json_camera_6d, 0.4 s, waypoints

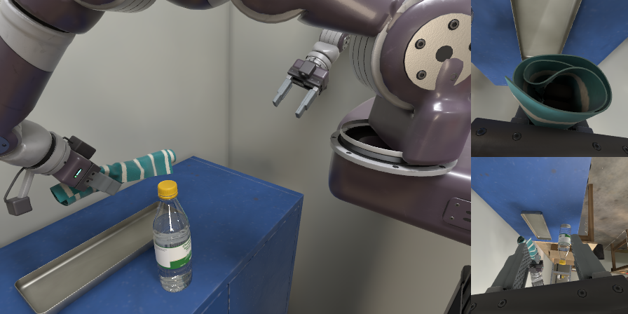R 138 -133 747, -57 82 -7, 77 50 -41, 60. L -258 53 571, 31 42 85, -80 -38 47, 28. Base. Camera 456, 2 -91 -42
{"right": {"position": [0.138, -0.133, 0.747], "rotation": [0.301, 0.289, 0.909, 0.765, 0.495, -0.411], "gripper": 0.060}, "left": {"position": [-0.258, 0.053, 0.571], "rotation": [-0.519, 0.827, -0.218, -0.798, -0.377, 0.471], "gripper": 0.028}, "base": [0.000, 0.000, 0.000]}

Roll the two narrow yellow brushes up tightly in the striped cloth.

{"right": {"position": [0.137, -0.132, 0.747], "rotation": [0.301, 0.290, 0.909, 0.766, 0.494, -0.411], "gripper": 0.060}, "left": {"position": [-0.308, 0.127, 0.576], "rotation": [-0.520, 0.825, -0.220, -0.799, -0.379, 0.467], "gripper": 0.019}, "base": [0.000, 0.000, 0.000]}
